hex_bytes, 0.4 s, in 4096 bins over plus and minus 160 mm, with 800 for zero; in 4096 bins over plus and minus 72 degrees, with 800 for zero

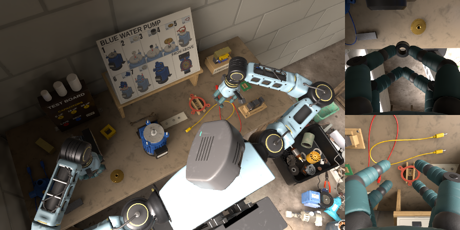R 265 987 576, 0 100 0, -87 0 -49, 35, tips 19 -25 131, 19 26 131, -19 25 131, -19 -25 131. L -254 969 253, -1 100 -1, 89 1 45, 14, tips 19 15 128, 19 -15 129, -19 -4 125, -19 5 125. Base. Camera 2009, 3 89 45, 100 -4 0

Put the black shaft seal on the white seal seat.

800800800800800800B0780080080080080080080080080080080080091CC437FD801806975FFC8008008008008067F1800800800800800800800800800
